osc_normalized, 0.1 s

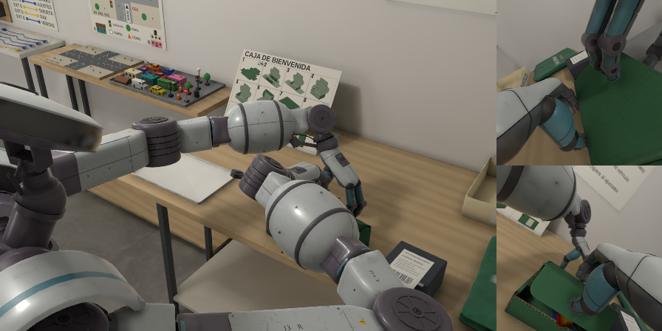R 782 44 142, 35 1 -94, 93 11 35, 49, tips 21 21 154, 30 91 155, 6 91 154. L 911 57 54, -14 -2 -99, -15 99 0, 56, tips 21 -20 153, 30 -96 155, 6 -96 155. Base. Camera 8 -675 898, 54 66 -52, 77 -63 -1

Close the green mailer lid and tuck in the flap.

[0.000, 0.000, 0.000, 0.000, 0.000, 0.000, 0.46, 0.000, 0.006, 0.000, 0.000, 0.000, 0.000, 0.000, 0.000, 0.000, 0.000, 0.000, 0.000, 0.000, 0.000, 0.000, 0.06, 0.000, 0.000, 0.000, 0.000, 0.000, 0.000, 0.000, 0.000, 0.000, 0.000, 0.000, 0.000]
